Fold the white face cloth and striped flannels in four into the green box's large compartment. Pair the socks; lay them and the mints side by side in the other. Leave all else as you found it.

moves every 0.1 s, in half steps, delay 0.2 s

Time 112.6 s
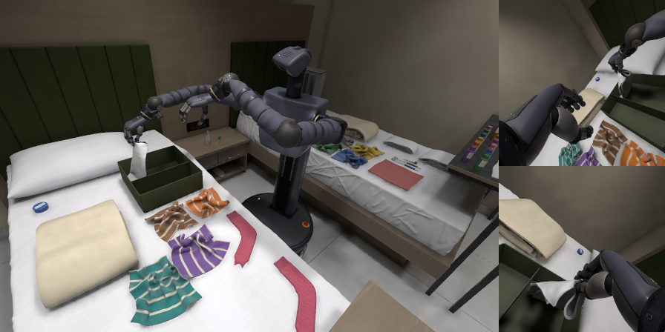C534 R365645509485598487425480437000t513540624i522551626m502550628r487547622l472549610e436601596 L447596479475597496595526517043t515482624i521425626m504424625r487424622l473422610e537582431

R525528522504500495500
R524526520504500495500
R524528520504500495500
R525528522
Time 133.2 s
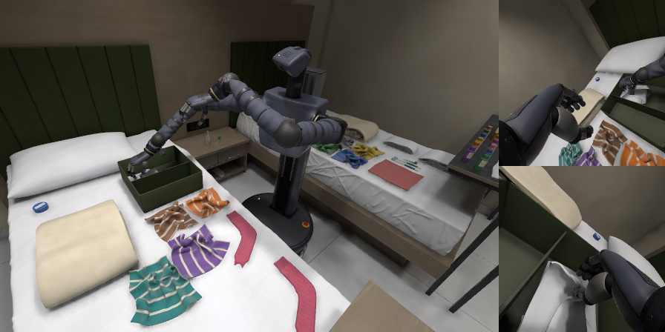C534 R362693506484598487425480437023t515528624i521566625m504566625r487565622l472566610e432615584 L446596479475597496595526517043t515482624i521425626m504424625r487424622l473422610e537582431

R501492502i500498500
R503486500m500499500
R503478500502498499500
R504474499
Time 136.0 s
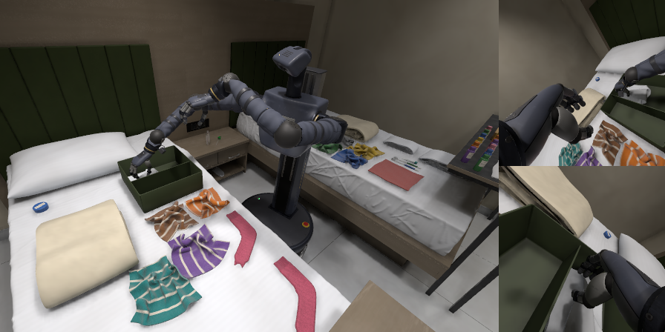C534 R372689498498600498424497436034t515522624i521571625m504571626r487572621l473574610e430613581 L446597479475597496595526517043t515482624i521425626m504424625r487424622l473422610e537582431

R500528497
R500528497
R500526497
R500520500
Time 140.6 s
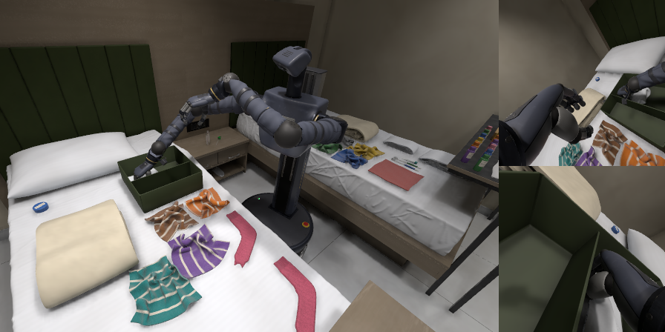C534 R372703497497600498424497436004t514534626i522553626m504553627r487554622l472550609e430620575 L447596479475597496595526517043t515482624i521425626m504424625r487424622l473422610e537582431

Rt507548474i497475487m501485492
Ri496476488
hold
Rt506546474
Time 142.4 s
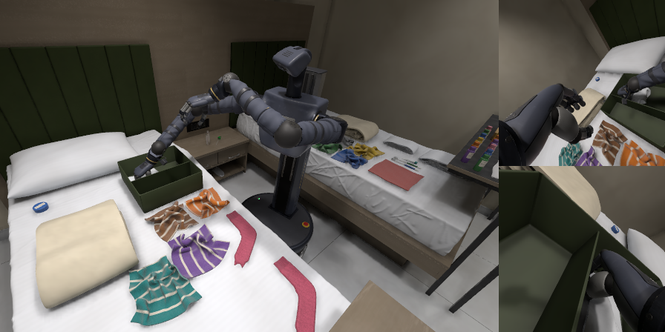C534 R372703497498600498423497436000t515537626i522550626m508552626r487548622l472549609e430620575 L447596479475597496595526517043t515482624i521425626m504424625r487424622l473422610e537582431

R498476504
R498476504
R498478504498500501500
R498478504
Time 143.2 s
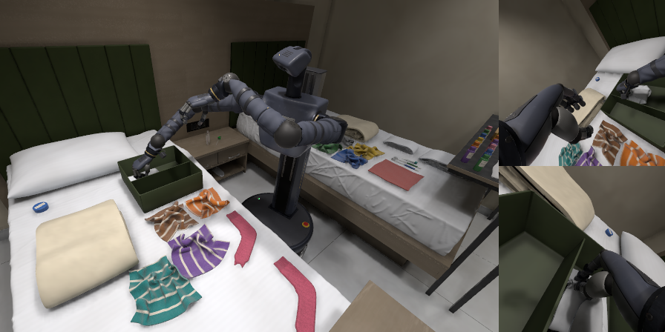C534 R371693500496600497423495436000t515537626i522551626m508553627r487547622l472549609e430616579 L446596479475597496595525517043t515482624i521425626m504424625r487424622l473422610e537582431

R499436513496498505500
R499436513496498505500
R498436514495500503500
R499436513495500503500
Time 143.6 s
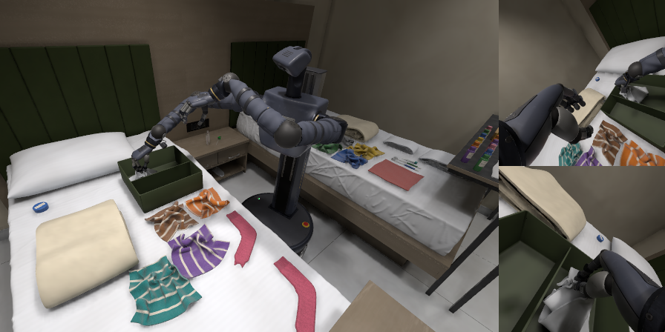C534 R370679503492599494424490436000t515537626i522551626m508553627r487547622l472549609e432610586 L446596479475597496595526517043t515482624i521425626m504424625r487424622l473422610e537582431

R500436514496500505500
R500434514496500505500
R499440513495500503500
R499464508
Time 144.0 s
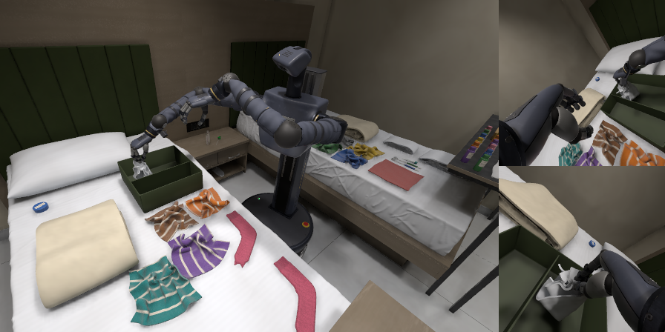C534 R370665505488599490424485436000t515537626i522551626m509553627r487547622l472549609e434605592 L446596479475597496595525517043t515482624i521425626m504424625r487424622l473422610e537582431

R500488503
hold
hold
hold
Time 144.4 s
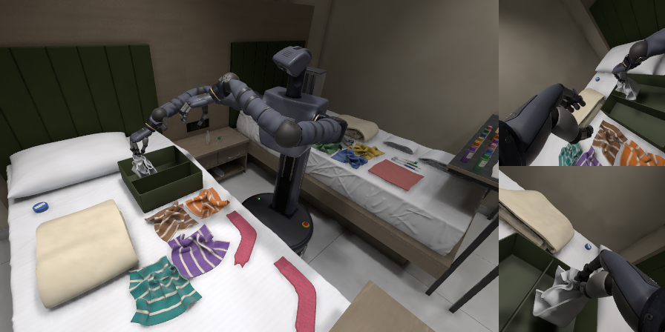C534 R370659507487599489425483437000t515537626i522551626m509553627r487547622l472549609e436603595 L447596479475597496595526517043t515482624i521425626m504424625r487424622l473422610e537582431

R502498499
hold
hold
R500500500501500502500
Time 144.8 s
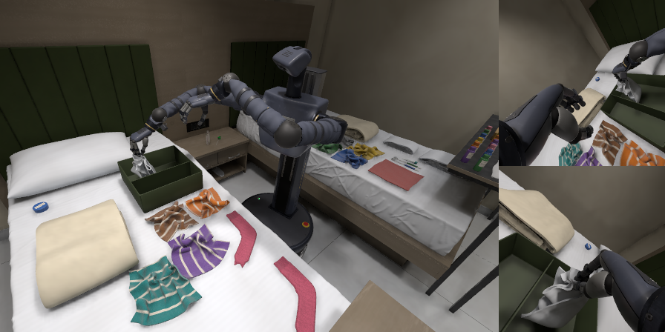C534 R370659507487599489425483437000t515537626i522551626m509553627r487547622l472549609e436603595 L447596479475597496595526517043t515482624i521425626m504424625r487424622l473422610e537582431

hold
hold
hold
hold
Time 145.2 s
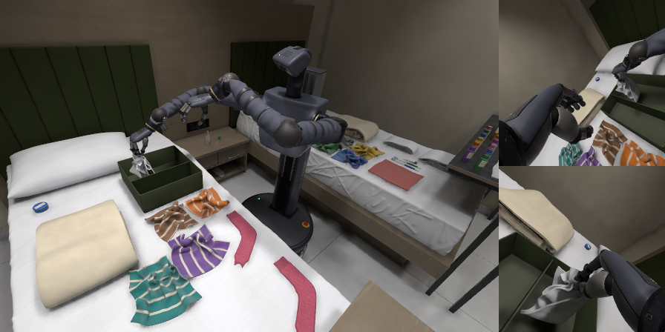C534 R370659507487599489425483437000t515537626i522551626m509553627r487547622l472549609e436603595 L447596479475597496595526517043t515482624i521425626m504424625r487424622l473422610e537582431

hold
hold
hold
hold
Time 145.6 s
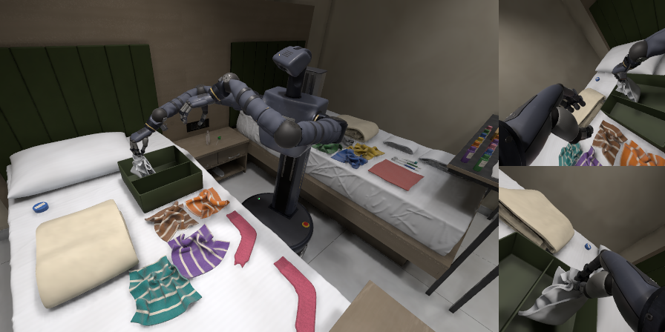C534 R370659507487599489425483437000t515537626i522551626m509553627r487547622l472549609e436603595 L446596479475597496595526517043t515482624i521425626m504424625r487424622l473422610e537582431

hold
hold
hold
hold
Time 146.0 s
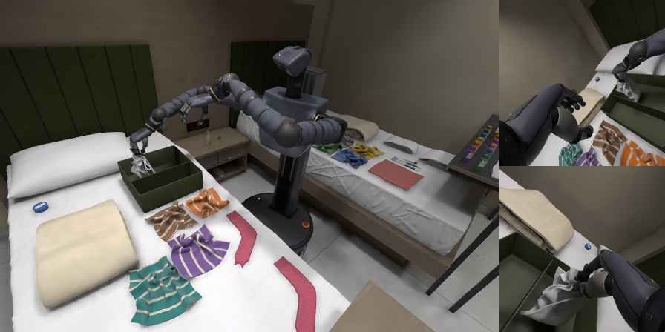C534 R370659507487599489425483437000t515537626i522551626m509553627r487547622l472549609e436603595 L446596479475597496595526517043t515482624i521425626m504424625r487424622l473422610e537582431

hold
hold
hold
hold
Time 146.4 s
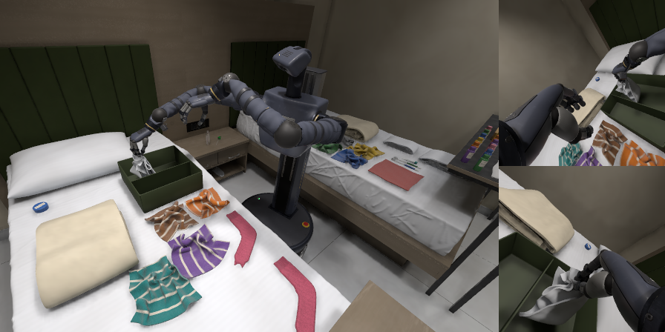C534 R370659507487599489425483437000t515537626i522551626m509553627r487547622l472549609e436603595 L446596479475597496595526517043t515482624i521425626m504424625r487424622l473422610e537582431

hold
hold
hold
hold
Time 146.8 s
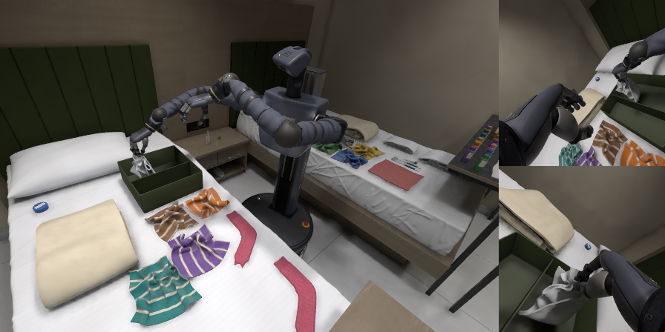C534 R370659507487599489425483437000t515537626i522551626m509553627r487547622l472549609e436603595 L446596479475597496595526517043t515482624i521425626m504424625r487424622l473422610e537582431

hold
hold
hold
hold
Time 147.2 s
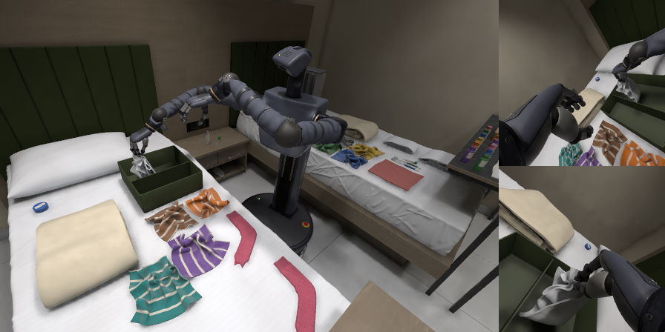C534 R370659507487599489425483437000t515537626i522551626m509553627r487547622l472549609e436603595 L446596479475597496595526517043t515482624i521425626m504424625r487424622l473422610e537582431

hold
hold
hold
hold
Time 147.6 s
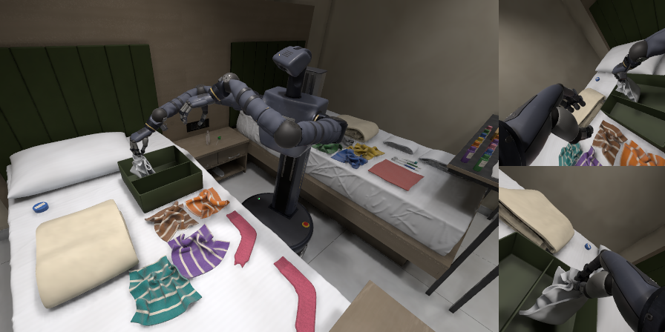C534 R370659507487599489425483437000t515537626i522551626m509553627r487547622l472549609e436603595 L446596479475597496595526517043t515482624i521425626m504424625r487424622l473422610e537582431

hold
hold
hold
hold
hold
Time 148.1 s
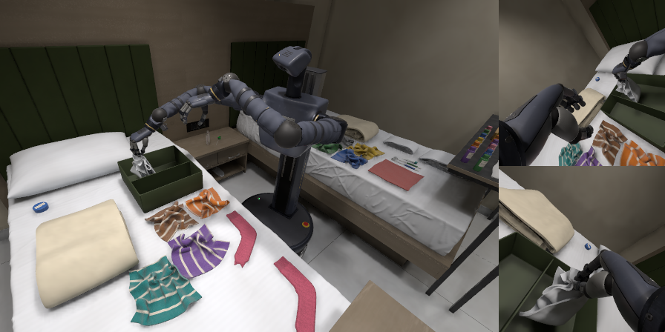C534 R370659507487599489425483437000t515537626i522551626m509553627r487547622l472549609e436603595 L446596479475597496595526517043t515482624i521425626m504424625r487424622l473422610e537582431

hold
hold
hold
hold
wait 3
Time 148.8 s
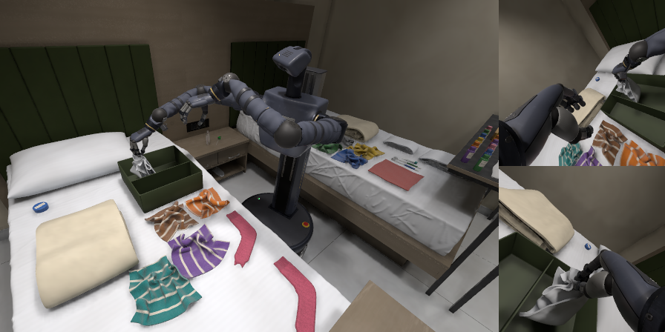C534 R370659507487599489425483437000t515537626i522551626m509553627r487547622l472549609e436603595 L446596479475597496595526517043t515482624i521425626m504424625r487424622l473422610e537582431

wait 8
R501470502498500501500 L524504475e530486474
R504440502497500502500 L551510451e560490446
R507426503498500504500 L565512439e564502442
R508428501498500504500 L566514441
R505432504498500504500 L560516443
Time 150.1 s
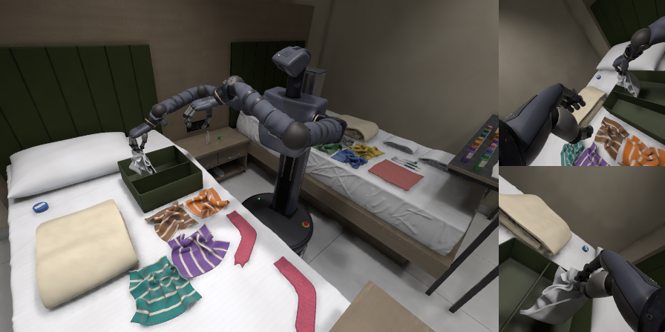C534 R370651507486598488425481437000t515537626i522551626m509553627r487547622l472549609e437602597 L453598473475597496595526517043t515482624i521425626m504424625r487424622l473422610e543581426

R502434503497500502500 L558514444
R504430502495500503500 L560512443e563536458
R505428504496500505500 L562514442e567532463
R505430504498500504500 L562514442e575528464
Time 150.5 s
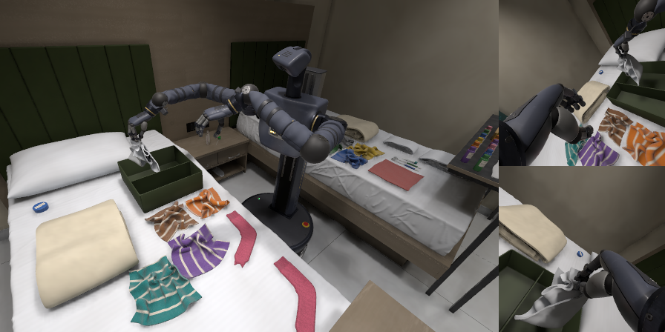C534 R371636508483598486425478438000t515537626i522551626m509553627r487547622l472549609e438600599 L466601460474597496595526517043t515482624i521425626m504424625r487424622l473422610e557585415

R507436500497498502500 L561512445e579522469
R532462483498496501500 L562510449
R558490464500494500500 L563508453
R569500456500492500500 L564508455500498500500
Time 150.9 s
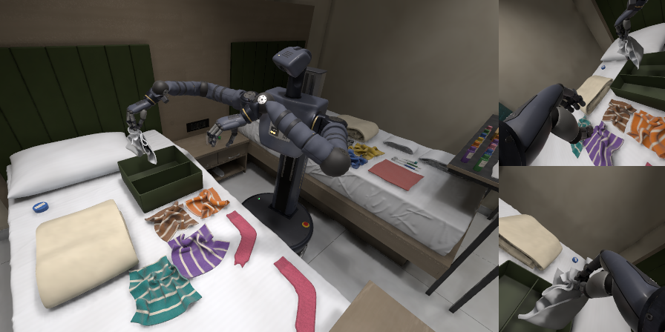C534 R373622508481597483426474437000t515537626i522551626m509553627r487547622l472549609e438599600 L480604448474597496595526517043t515482624i521425626m504424625r487424622l473422610e573592407

R569502456500492500500 L565508454500496500500
R569502456500492500500 L565508454
R568502454500492500500 L565506457
R568502454500492500500e489500481 L565508457499498498500
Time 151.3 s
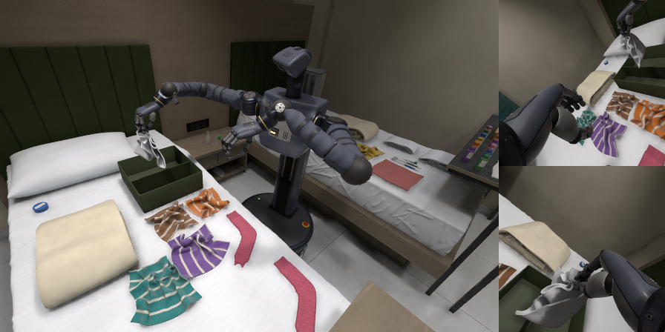C534 R387622498481597482430474434000t515537626i522551626m509553627r487547622l472549609e438599598 L494606438474596495595526519043t515482624i521425626m504424625r487424622l473422610e590596403

R569502456500492500500e485500479 L564508455500496500500
R571502455500492500500e484504474 L564508455502496499500
R569504456500492500500e481506467 L565508454
R569504456500492500500e480504465 L565508454500498500500
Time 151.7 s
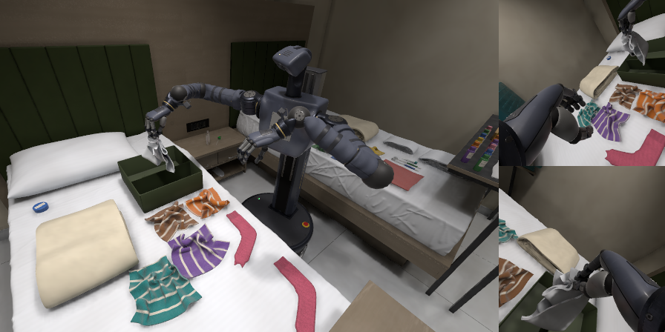C534 R402622488482597481434474430000t516537626i522551626m509553627r487547622l472549609e435600594 L508607428474596495594526521043t515482624i521425626m504424625r487424622l473422610e609599404

R569502456500492500500 L564506455500498500500
R569500456500492500500 L565506457500498500500
R568502454500492500500 L564506455500496500500
R568502454500492500500 L564508455
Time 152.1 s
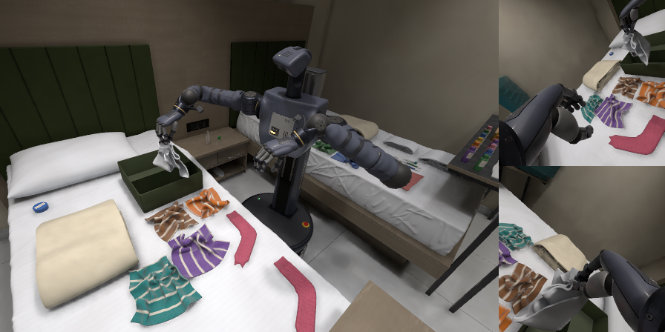C534 R418623479483597480438474426000t516537626i522551626m509553627r487547622l472549609e431601586 L522609418474597494594526522043t515482624i521425626m504424625r487424622l473422610e627601409

R569502456500492500500 L565508454
R569502456499492498500 L565508454500498500500
R570504453500490500500e488502428 L565508457500496500500
R567510450502490499500 L557508467
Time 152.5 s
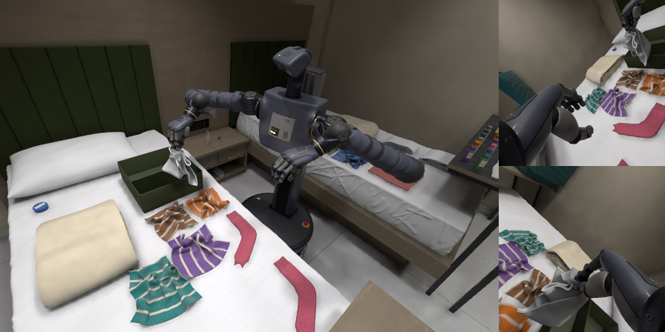C534 R433624469484597479442474423000t516538626i522551626m509553627r487547622l472549609e427603574 L536611408474596494593526524043t515482624i521425626m504424625r487424622l473422610e643602417

R565516447500492500500 L552508476500496497500
R562520446500492500500 L548510481
R562520446500492500500 L549510483500498500500
R564520445500492500500e509510415 L549510483
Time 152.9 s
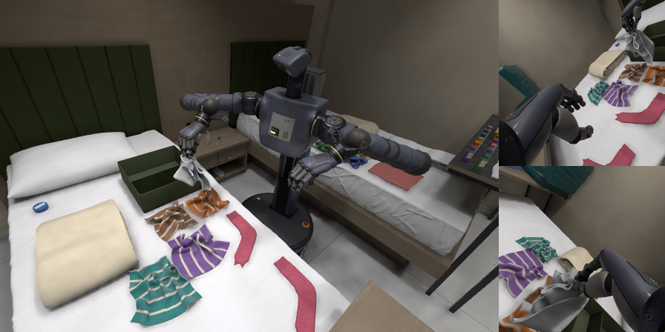C534 R447626458486597478447474419000t516537626i522551626m508553627r487547622l472549609e425605557 L549612401475597493593525526043t515482624i521425626m504424625r487424622l473422610e655599427

R564520445500492500500e513508418 L551510481500498500500
R563520443500492500500e517510420 L551512481500496500500
R563520443500492500500e519512423 L549512483500496500500
R564520445498492501500e525512424 L547510484
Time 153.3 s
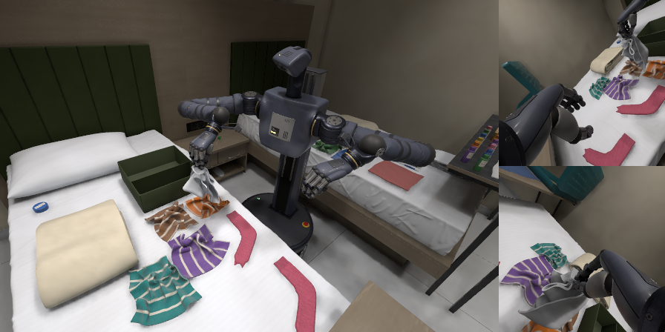C534 R460630447487597478452475416000t516537626i522552626m508553627r487547622l472549609e426607539 L558614398475597493593526527043t515482624i521425626m504424625r487424622l473422610e663596436

R564520445497492500500e528512429 L548510481500498500500
R564520445499492498500 L549508480e517494532
R564520445500492500500 L549510483500498500500e515502528
R564520445500492500500 L549510483502496499500e515500528
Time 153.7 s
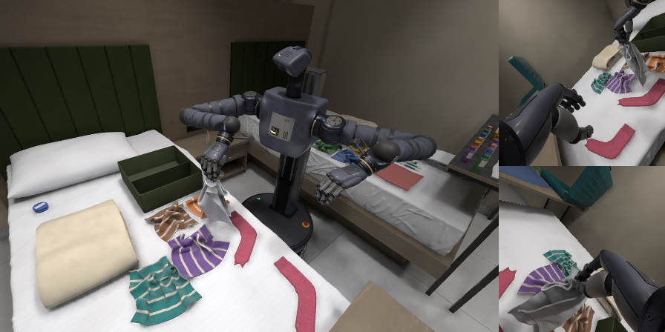C534 R473635435488597477456474414000t516538626i522552626m508552627r487547622l472549609e432610522 L569617394475597492592526529043t515482624i521425626m504424625r487424622l473422610e668593445

R562518446500492500500 L549510483
R562518446498492501500 L549510483500498500500
R564520445498492501500 L549510483500498500500
R564520445500492500500 L549510483500496500500
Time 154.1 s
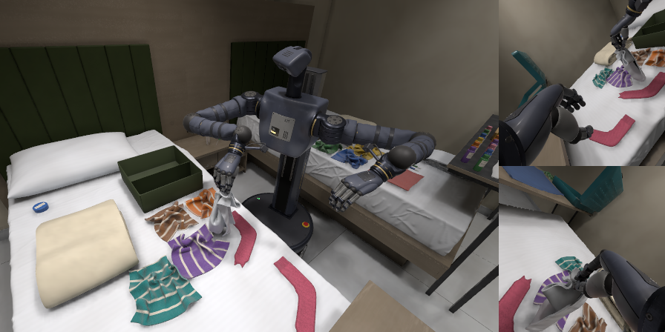C534 R489640421490597477462475411000t516537626i522552626m508552627r487547622l472549609e440612508 L581619389475597492591526531043t515482624i521425626m504424625r487424622l473422610e672592451

R562520446499492498500e550506450 L546510482
R558522447497492500500e550502453 L539508482
R555524449498494501500 L531506485
R555524449500494500500 L527506486
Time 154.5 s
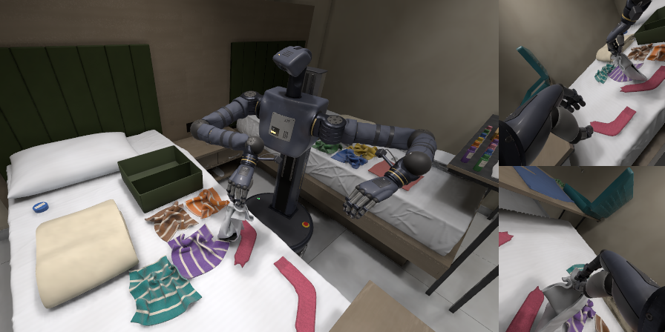C534 R503644409491597476467475409000t517537626i522552626m508552627r487547622l472549609e451614495 L591622385475597492591526533043t515482624i521425626m504424625r487424622l473422610e674592456

R555524449499494498500e552508466 L527504486
R553524450497494500500e551486464 L527504486e501506502
R553524450498494501500e553480465 L527506486
R553524450500494500500e559496468 L527506486
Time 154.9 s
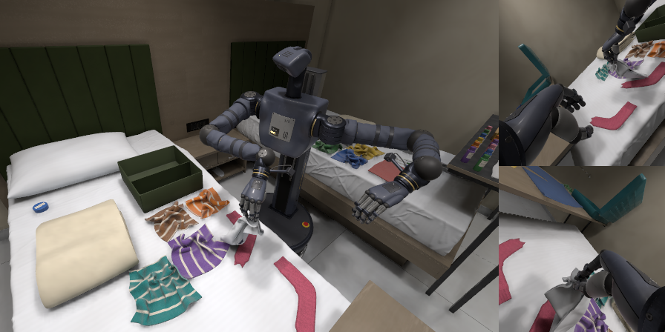C534 R513649399492597476471475408000t517537626i522552626m508552627r487547622l472549609e463616486 L596623382475597492591526533043t515482624i521425626m504424625r487424622l473422610e674593457

R550524453499494498500e558508474 L525506487
R531514471e537504483 L514504492
R509504491 L504500499
hold
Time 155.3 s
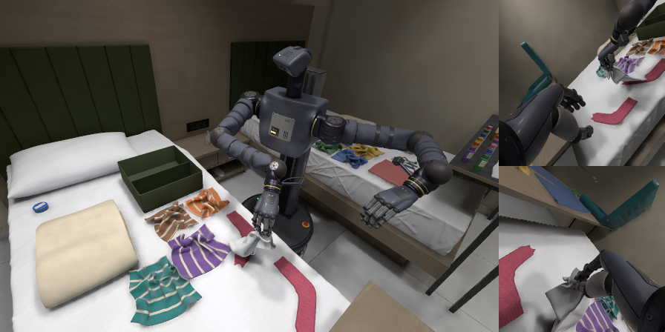C534 R526655387494597475475475407000t517538626i522552626m508552627r487547622l472549609e475614479 L603624379475597492591526533043t515482624i521425626m504424625r487424622l473422610e674594457

hold
hold
hold
L500500500
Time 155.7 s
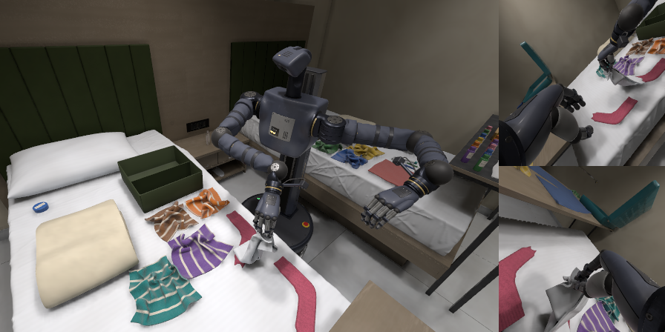C534 R526655387494597475475474407000t517538626i522552626m508552627r487547622l472549609e477614479 L603624379475597492591526533043t515482624i521425626m504424625r487424622l473422610e674594457

L500500500
hold
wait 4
R498478504498500501500
R496458505497500502500
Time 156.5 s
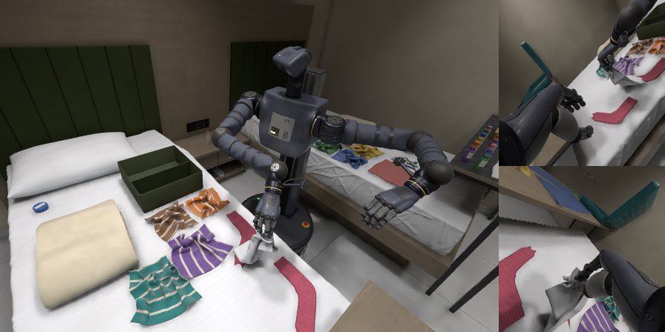C534 R526655387494597475475474407000t517538626i522552626m508552627r487547622l472549609e477614479 L603624379475597492591526533043t515482624i521425626m504424625r487424622l473422610e674594457

R496448508497500502500
R496450508496500501500
R497450507496498501500e488472501
R495452503496500501500e490458500
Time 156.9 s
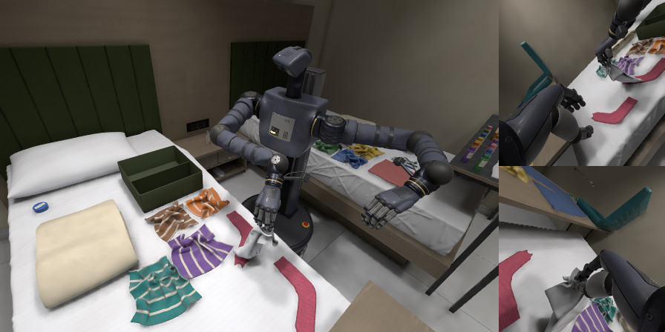C534 R525648388492596473475472407000t517538626i522552626m508552627r487547622l472549609e475611479 L603624379475597492591526533043t515482624i521425626m504424625r487424622l473422610e674594457

R500462486496500501500e502456496
R504474468496500501500e521468488
R507480458497500502500 Le500500500
R508478455497500502500
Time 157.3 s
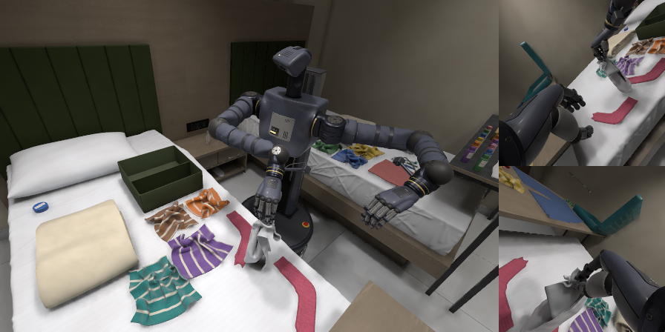C534 R525638386492595469475468408000t517538626i522552626m508552627r487547622l472549609e474604479 L603624379475597492591526533043t515482624i521425626m504424625r487424622l473422610e674594457

R507478458494500502500
R507482461494500502500
R506480459494500502500
R507480461
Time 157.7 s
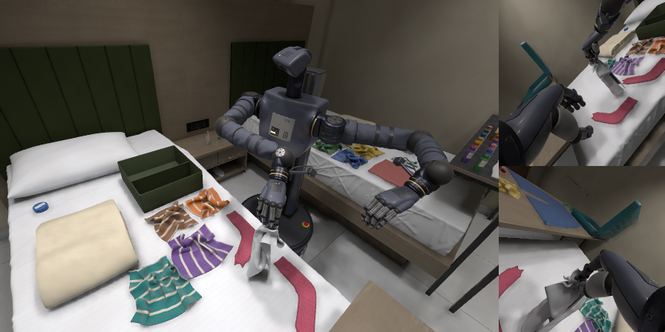C534 R527633377491594467476466409000t517538626i522552626m508552627r487547622l472549609e481600476 L603624379475597492591526533043t515482624i521425626m504424625r487424622l473422610e674594457

R503488476496500501500
R500496493
hold
hold
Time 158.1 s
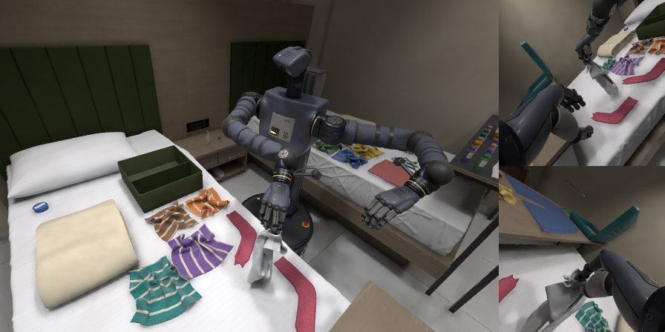C534 R528630370490593465476463410000t517538626i522552626m508552627r487547622l472549609e488599474 L603624379475597492591526533043t515482624i521425626m504424625r487424622l473422610e674594457

hold
hold
hold
hold
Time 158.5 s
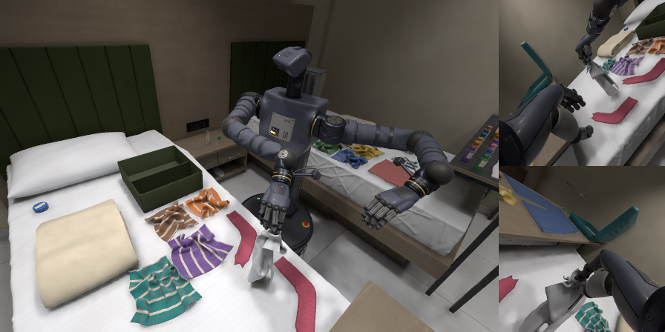C534 R527630370490593464476463410000t517538626i522552626m508552627r487547622l472549609e488599474 L603624379475597492591526533043t515482624i521425626m504424625r487424622l473422610e674594457

R500498500 L500498500
Re500506500 Le499514498
Re500512500 L500498500e499524498
R500496500e500514500 Le498530497
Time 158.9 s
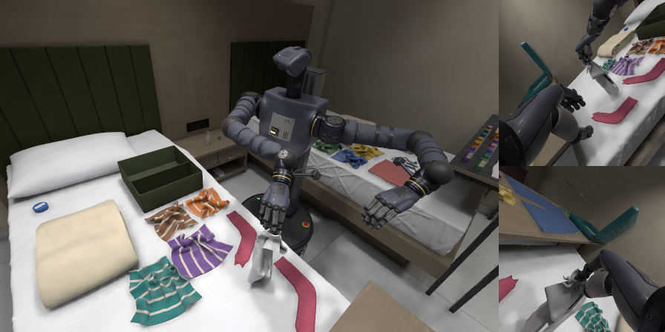C534 R527630370490593464476463410000t517538626i522552626m508552627r487547622l472549609e488599474 L603624379475597492591526533043t515482624i521425626m504424625r487424622l473422610e674594457

R500494500e503514500 Le498534494
Re503518500 Le497536492
Re503516500 Le497534492
R500500500e503514500 L498500501e497532492
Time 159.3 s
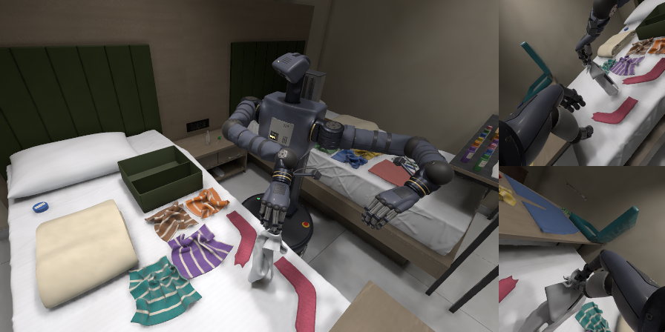C534 R528630370490593464476463410000t517538626i522552626m508552627r487547622l472549609e489602474 L603624379475597492591526533043t515482624i521425626m504424625r487424622l473422610e674600456

Re501512502 Le498526494
Re501508502 L500500500e497518495
hold
hold
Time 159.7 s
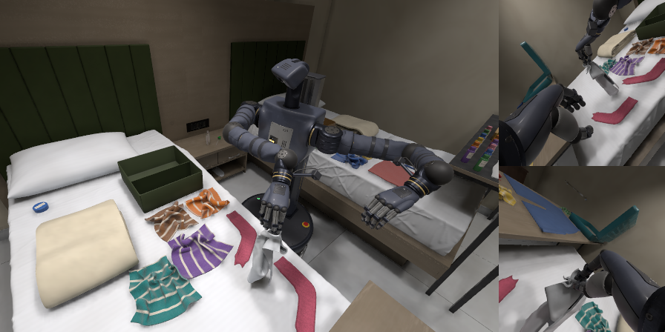C534 R528630370490593464476463410000t517538626i522552626m508552627r487547622l472549609e489605474 L603624379475597492591526533043t515482624i521425626m504424625r487424622l473422610e673607455

hold
hold
hold
hold
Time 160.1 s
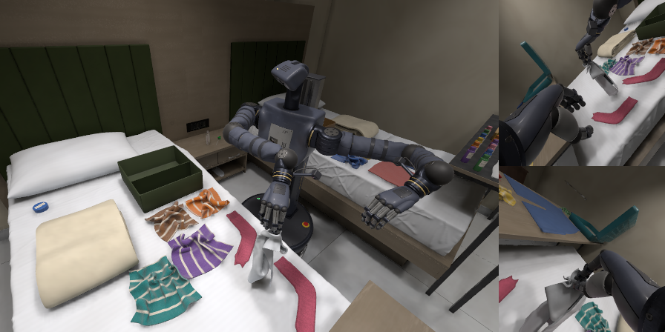C534 R528630370490593464476463411000t517538626i522552626m508552627r487547622l472549609e490605474 L603624379475597492591526533043t515482624i521425626m504424625r487424622l473422610e673608454

hold
hold
hold
hold
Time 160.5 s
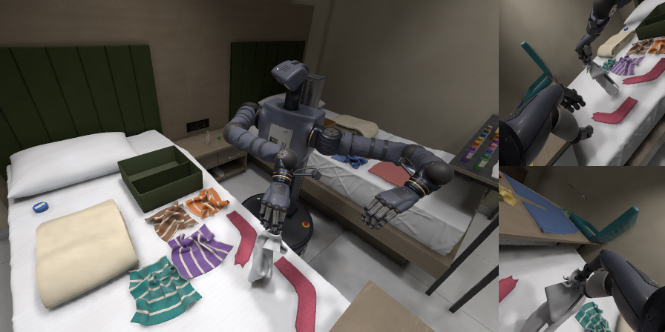C534 R528630370490593464476463410000t517538626i522552626m508552627r487547622l472549609e490605474 L603624379475597492591526533043t515482624i521425626m504424625r487424622l473422610e673608454

hold
hold
hold
hold
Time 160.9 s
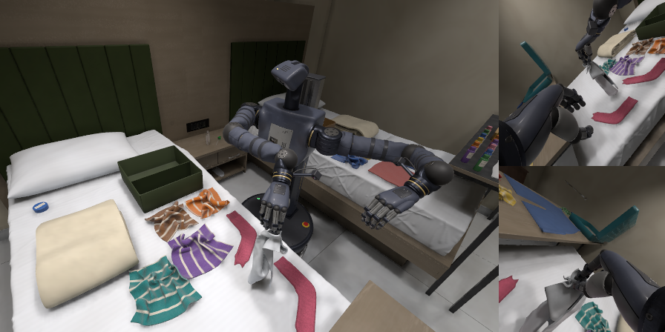C534 R528630370490593464476463410000t517538626i522552626m508552627r487547622l472549609e490605474 L603624379475597492591526533043t515482624i521425626m504424625r487424622l473422610e673608454

hold
hold
hold
hold
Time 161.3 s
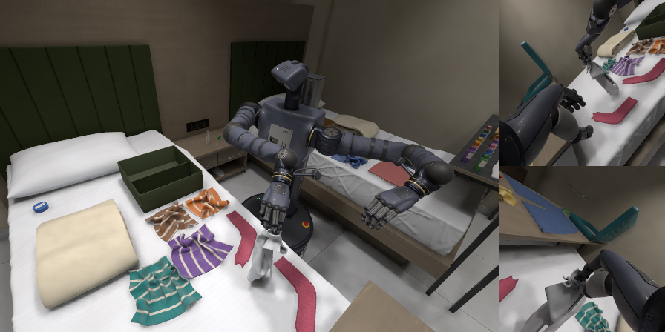C534 R528630370490593464476463410000t517538626i522552626m508552627r487547622l472549609e490605474 L603624379475597492591526533043t515482624i521425626m504424625r487424622l473422610e673608454

hold
hold
hold
hold
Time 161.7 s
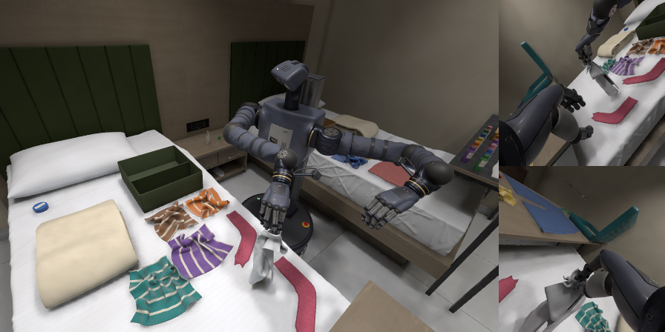C534 R528630370490593464476463410000t517538626i522552626m508552627r487547622l472549609e490605474 L603624379475597492591526533043t515482624i521425626m504424625r487424622l473422610e673608454

hold
hold
hold
hold
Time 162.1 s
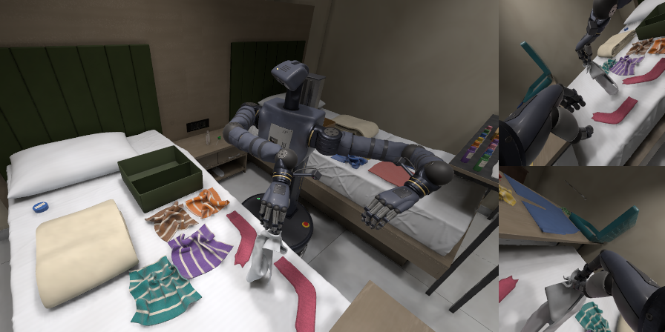C534 R528630370490593464476463410000t517538626i522552626m508552627r487547622l472549609e490605474 L603624379475597492591526533043t515482624i521425626m504424625r487424622l473422610e673608454

hold
hold
hold
hold
